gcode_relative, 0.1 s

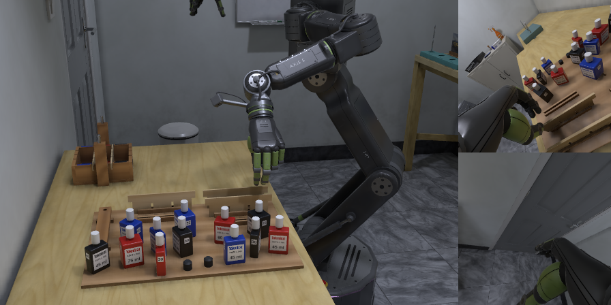R 423 52 386, 0 0 -100, 100 0 0, 96, tips 15 -12 123, 21 106 124, 4 106 125, -13 107 122, -28 104 102. L -2 736 103, -2 6 -100, 51 -86 -6, 16, tips 15 -32 124, 24 -62 125, 6 -62 125, -10 -40 66, -22 -39 59. Base. Camera -342 1798 611, 34 -86 -37, -93 -36 0

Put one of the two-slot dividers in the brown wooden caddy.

T2 G91 G1 X0.0 Y-0.4 Z-11.6 A0.0 B0.0 C0.0 S15.7
